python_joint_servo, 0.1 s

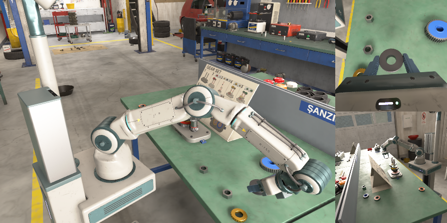R joints 53 58 -29 63 44 106 22, 356 -458 61, 19 68 -71, 97 -26 1, 59. Torso joints 468. Base. Camera -275 -768 644, 56 70 -43, 77 -63 -2
arm.servo_j([0.928, 1.019, -0.505, 1.102, 0.773, 1.853, 0.378])
arm.gripper.move(0.059)
torso.move(0.468)
base.move(0.000, 0.000, 0.000)

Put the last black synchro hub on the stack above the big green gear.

arm.servo_j([0.840, 0.880, -0.512, 1.269, 0.755, 1.821, 0.399])
arm.gripper.move(0.048)
